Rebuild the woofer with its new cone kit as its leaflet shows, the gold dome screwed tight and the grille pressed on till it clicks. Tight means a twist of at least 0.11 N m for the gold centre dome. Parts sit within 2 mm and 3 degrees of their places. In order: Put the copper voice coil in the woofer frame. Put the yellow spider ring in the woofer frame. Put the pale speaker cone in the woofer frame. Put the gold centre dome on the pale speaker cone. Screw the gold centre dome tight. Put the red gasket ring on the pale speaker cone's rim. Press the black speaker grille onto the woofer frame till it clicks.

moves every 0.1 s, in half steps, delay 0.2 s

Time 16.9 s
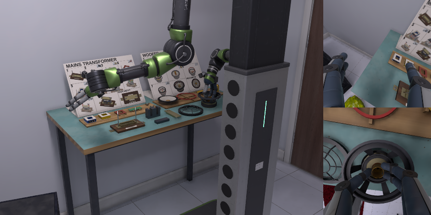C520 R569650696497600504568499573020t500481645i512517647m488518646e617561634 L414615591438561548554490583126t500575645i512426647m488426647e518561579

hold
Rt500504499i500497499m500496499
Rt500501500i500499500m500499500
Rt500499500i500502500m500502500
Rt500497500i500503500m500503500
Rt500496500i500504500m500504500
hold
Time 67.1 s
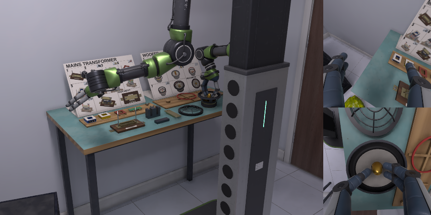C520 R570645696494600505425492566027t500478645i512521646m488521647e612561642 L414615591438561548554490583126t500575645i512426647m488426647e518561579

R503498500501368499500
R501498501501368499500
R503500500501368499500
R501500501500368500500
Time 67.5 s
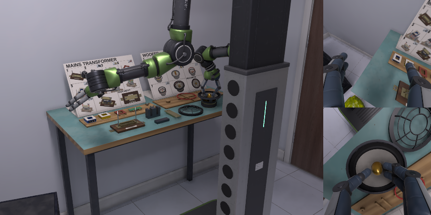C520 R570645696493600499401493490027t500478645i512521646m488521647e615561639 L414615591438561548554490583126t500575645i512426647m488426647e518561579

R501500501501370501500
R500500500501370501500
R499500499501370501500
R499498499501370501500
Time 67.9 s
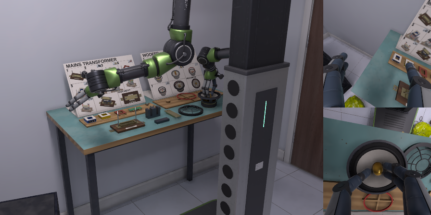C520 R570645697496600494440493421027t500478645i512521646m488521647e622560633 L414615591438561548554490583126t500575645i512426647m488426647e518561579

R499498499500384503500
R500498500502408504500
R500500500502442504500
R501500501501472501500
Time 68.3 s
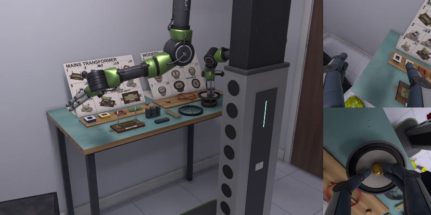C520 R570645697502600492512492401027t500478645i512521646m488521647e628559626 L414615591438561548554490583126t500575645i512426647m488426647e518561579

hold
hold
hold
R501500499t500505500i500495500m500494500
